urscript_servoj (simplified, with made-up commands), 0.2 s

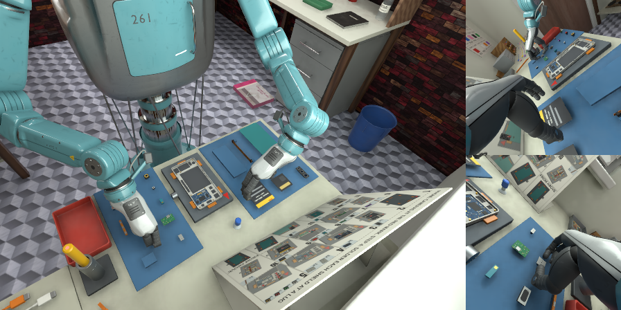R joints 15 33 -33 102 10 -61 40, 469 -234 6, -1 0 -100, 100 0 -1, 9, tips 18 30 106, 18 64 108, 6 43 74. L joints 47 11 -38 62 63 -73 -64, 524 65 51, 1 0 -100, -9 100 0, 81, tips 15 1 124, 21 -94 125, 4 -94 125. Torso joints 319. Base. Camera 761 -257 641, -47 42 -77, 58 81 9
right: servoj([0.2696, 0.5721, -0.5722, 1.7755, 0.1705, -1.0625, 0.6900])
right: rq_move(232)
right: set_thumb([0.018, 0.030, 0.106])
right: set_index([0.018, 0.064, 0.108])
right: set_middle([0.006, 0.043, 0.074])
left: servoj([0.8153, 0.1946, -0.6566, 1.0900, 1.1047, -1.2666, -1.1100])
left: rq_move(40)
left: set_thumb([0.015, 0.001, 0.124])
left: set_index([0.021, -0.094, 0.125])
left: set_middle([0.004, -0.094, 0.125])
set_torso([0.319])
set_base([0.000, 0.000, 0.0000])

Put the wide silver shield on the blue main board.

right: rq_move(247)
right: set_thumb([0.017, 0.035, 0.106])
right: set_index([0.018, 0.059, 0.108])
left: set_thumb([0.015, 0.002, 0.124])
left: set_index([0.021, -0.094, 0.126])
